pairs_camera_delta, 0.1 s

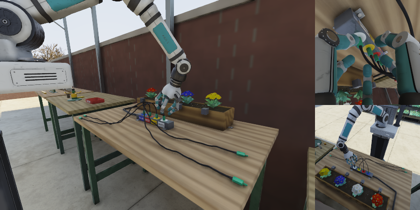R 40 22 806, -31 82 47, -70 -54 47, 53, tips 0 -36 146, 31 -10 146, 20 27 147, -20 27 147, -31 -10 146. Base. Camera 1119, -3 -97 -22

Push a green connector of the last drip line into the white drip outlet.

position x=-24 y=-5 z=-15 rotation rx=-3.3 ry=+7.3 rz=-2.1 grip=-2 thumb thumb_x=+0 thumb_y=+3 thumb_z=+0 index index_x=+0 index_y=+0 index_z=+0 middle middle_x=+0 middle_y=+0 middle_z=+0 ring ring_x=+0 ring_y=+0 ring_z=+0 little little_x=-1 little_y=+0 little_z=+0 | base forward=+0 left=+0 turn_left=+0.0
